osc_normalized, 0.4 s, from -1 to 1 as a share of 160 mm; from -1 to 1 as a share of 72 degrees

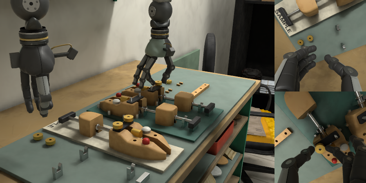R 541 -111 991, 0 0 -100, 52 85 0, 25, tips 0 -23 145, 23 78 145, 0 20 147, -23 78 145. L 596 351 1039, 0 0 -100, -88 47 0, 20, tips 0 19 145, 23 -18 147, 0 -18 147, -23 -18 147. Base. Camera 52 790 1320, 51 -79 -34, -84 -54 1

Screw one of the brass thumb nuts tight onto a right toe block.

[-0.002, 0.001, 0.000, -0.001, 0.001, 0.666, 0.53, 0.000, 0.000, 0.000, 0.000, 0.084, -0.049, 0.000, 0.000, 0.000, 0.000, 0.081, -0.050, 0.000, 0.000, 0.000, 0.000, 0.000, 0.000, 0.69, 0.000, 0.000, 0.000, 0.000, 0.000, 0.000, 0.000, 0.000, 0.000, 0.000, 0.000, 0.000, 0.000, 0.000, 0.000]
